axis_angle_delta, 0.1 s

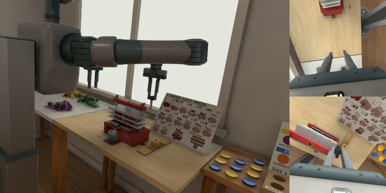R 516 -271 280, 0 0 -100, 34 -94 0, 27. L 465 219 252, 0 0 -100, -100 1 0, 44. Base. Camera -417 -927 542, 78 59 -22, 62 -77 11

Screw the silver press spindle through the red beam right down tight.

right position: -1.5 5.6 4.0; rotation: 0.00 0.01 1.00 6.5; gripper: 0.0
left position: 0.0 0.0 0.0
base: 0.0 0.0 0.0
